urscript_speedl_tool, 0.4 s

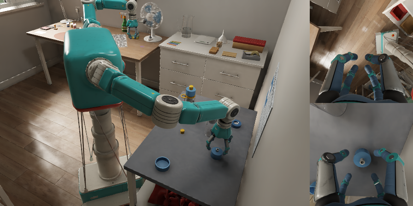R 299 744 714, -1 100 0, 34 0 -94, 78, tips 0 -46 123, 46 0 123, 0 45 123, -45 0 123. L -155 548 1609, -1 100 0, 80 1 -60, 28, tips 0 21 123, 21 0 123, 0 -20 123, -20 0 123. Base. Camera 810, 1 58 81, 100 -1 0

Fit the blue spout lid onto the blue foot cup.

speedl(in_tool([-0.001, 0.006, 0.047, 0.00, 0.00, 0.00]), a=5) # right
rq_move(121) # right
set_thumb([0.000, 0.013, 0.000]) # right
set_index([-0.014, 0.000, 0.000]) # right
set_middle([0.000, -0.012, 0.000]) # right
set_ring([0.012, 0.000, 0.000]) # right
speedl(in_tool([0.000, 0.000, 0.000, 0.00, 0.00, 0.00]), a=5) # left
rq_move(199) # left
set_thumb([0.000, 0.000, 0.000]) # left
set_index([0.000, 0.000, 0.000]) # left
set_middle([0.000, 0.000, 0.000]) # left
set_ring([0.000, 0.000, 0.000]) # left
set_base([0.000, 0.000, 0.000])
